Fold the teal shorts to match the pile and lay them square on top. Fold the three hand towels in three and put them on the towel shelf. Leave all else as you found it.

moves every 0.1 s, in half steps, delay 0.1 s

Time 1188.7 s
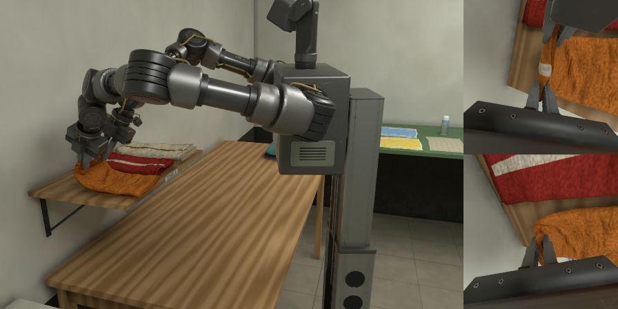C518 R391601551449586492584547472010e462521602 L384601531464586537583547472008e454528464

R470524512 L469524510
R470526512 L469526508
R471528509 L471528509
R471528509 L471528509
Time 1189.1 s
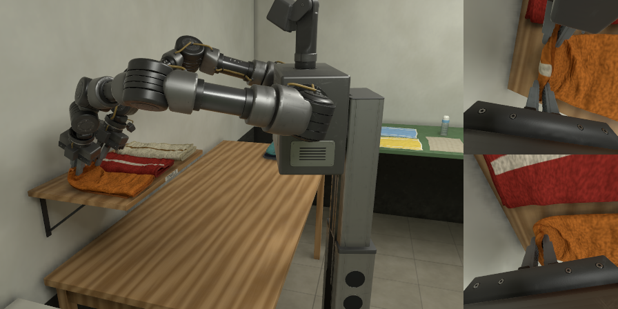C518 R385606553449586492584547472010e460527601 L378606533465586538584547472008e452534471

R474526511500502500500 L473526509
R484516508 L483516504
R495506503
L500500498
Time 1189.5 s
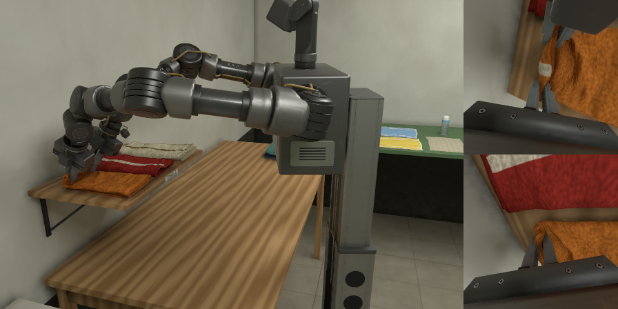C518 R380611555449586492584547471010e459531600 L373611534465586538584547472008e451537475

hold
hold
hold
R489498505 L488500503
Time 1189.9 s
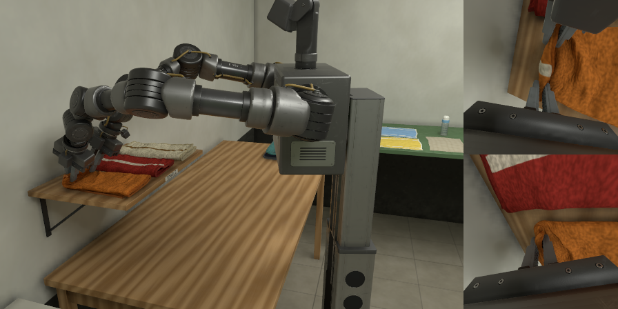C518 R380611554449586492584547471010e459531600 L373611534464585538584547472008e451537475

R482494509500500500510 L481498505498502500508
R480492511500500502505 L479494507
R484494510500500502521 L483494506500500502524
R487492505 L487492507
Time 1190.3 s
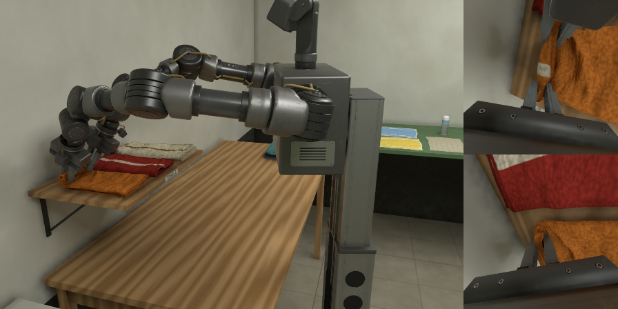C518 R377610556449585492583547472020e459532599 L370610535465586537583547471023e450538480

R488492503502500501500 L490492502500500502500
R494494500 L492494502
R496498499500500502500 L494498501
R490498502 L489502505500500502500
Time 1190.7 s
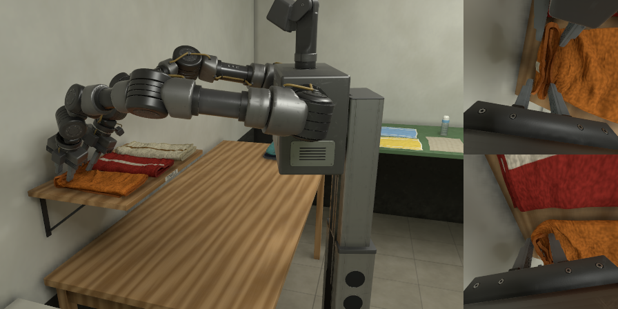C518 R375609556448585493583548472031e459532598 L368609536464585538583548471032e450539483

R482500509501500504500 L482500509
R475500508e499520494 L478500510501500504500
R475500508501500504500e496524493 L476498510
R477500508 L475500506501500504500
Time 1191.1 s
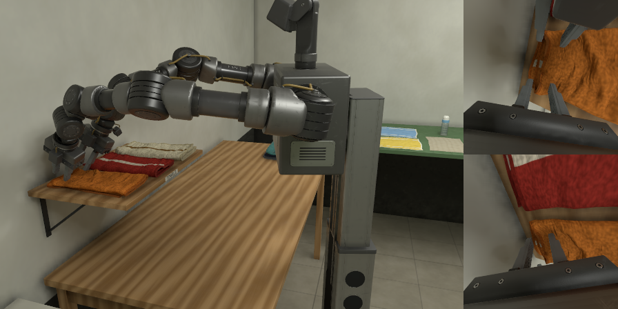C518 R371609558446584493582550472031e458536597 L364609537462584538582550471032e450542488

R479496507501500504500 L479496507501500504500
R492478502 L493478504
R508458498 L506458499
R516444496 L515444494
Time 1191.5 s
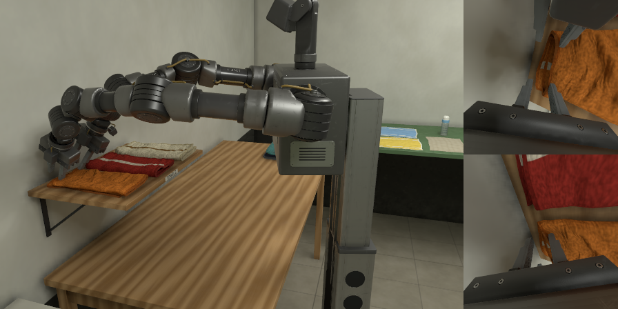C518 R368606559445583493581551473031e459535596 L361606539461583539581551472032e450541491

R521444495500500500506 L523444492500500500505
R545456497499500494500 L543456489499500494500e509446454
R568468499497500488511 L563468486495500489511e513440445
R581474502496500484500 L577474485495500487500e515442445
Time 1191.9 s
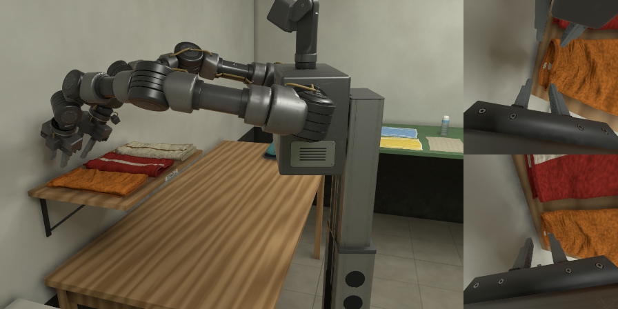C518 R375596558447584493582550472041e460525602 L367597537462585538582549472043e452530482

R585474503496502484506 L581472486494500485505
R587472503496502484500 L580472484494500485500
R587474501498500484505e516458539 L578472482494500485506
R585476503498500484500e518458537 L580474482494500485500
